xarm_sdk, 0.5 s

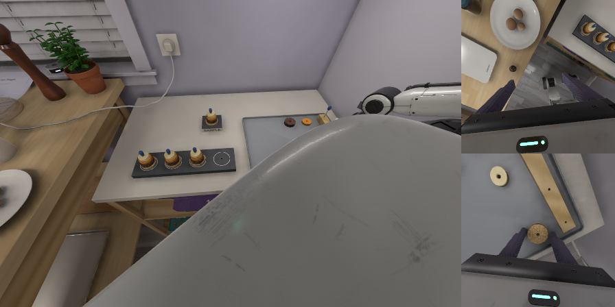R 127 -552 19, 0 0 -100, -98 -22 0, 66. L 428 241 317, 0 0 -100, 0 -100 0, 128. Base. Head -42 53. Camera 125 -50 517, 45 -40 -80, -67 -74 0
right.set_servo_cartesian([127.5, -551.7, 18.8, 179.9, 0.1, -77.4])
right.set_gripper_position(437)
left.set_servo_cartesian([427.5, 241.4, 317.1, 179.9, 0.0, 0.1])
left.set_gripper_position(850)
base.move(0.0, 0.0, 0.0)
head.move(-42.0, 53.0)

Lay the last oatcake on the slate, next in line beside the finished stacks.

right.set_servo_cartesian([127.7, -551.8, 18.0, 179.9, 0.1, -77.4])
right.set_gripper_position(344)
left.set_servo_cartesian([427.5, 241.4, 317.0, 179.9, 0.0, 0.1])
base.move(-0.1, 0.0, 0.0)
head.move(-41.9, 53.0)
